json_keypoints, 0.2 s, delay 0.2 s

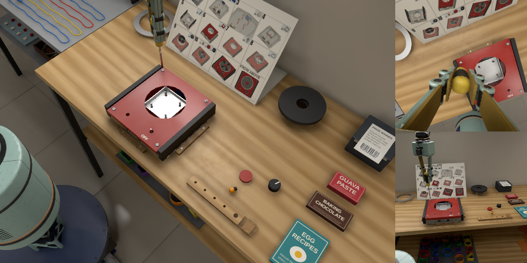R 295 -562 234, 0 0 -100, -98 -19 0, 30. Base. Camera -534 -585 947, 54 -6 -84, -12 -99 0
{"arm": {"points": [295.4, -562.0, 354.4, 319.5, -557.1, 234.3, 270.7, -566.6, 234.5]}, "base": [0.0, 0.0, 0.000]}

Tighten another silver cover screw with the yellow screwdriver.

{"arm": {"points": [296.4, -562.2, 350.4, 315.9, -558.0, 230.4, 277.0, -567.3, 230.4]}, "base": [-0.1, 0.0, 0.000]}
